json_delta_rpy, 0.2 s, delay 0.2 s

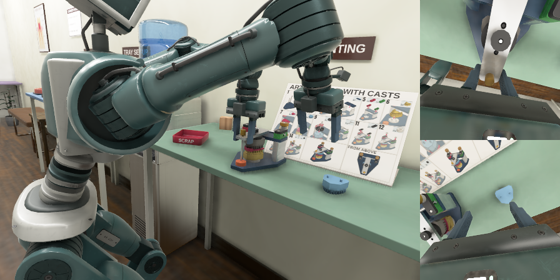R 545 -228 155, 30 5 -95, 16 -99 0, 84. L 418 -59 104, -1 0 -100, 41 -91 0, 40. Base. Camera -4 -703 313, 41 87 -28, 91 -42 4

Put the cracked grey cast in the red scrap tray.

{"left": {"position": {"x": 1.1, "y": 0.8, "z": 11.6}, "grip": 0.35}}
